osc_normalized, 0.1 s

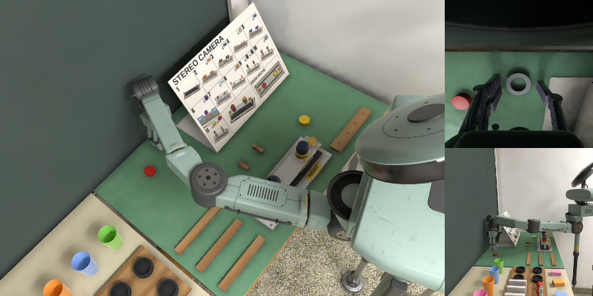R 874 -135 845, 0 0 -100, -28 -96 0, 68. Base. Camera 244 468 2007, 30 -45 -84, -91 -40 -11

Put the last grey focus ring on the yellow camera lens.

[0.002, 0.000, -0.002, 0.000, 0.000, 0.000, -0.13, 0.000, 0.000, 0.000]
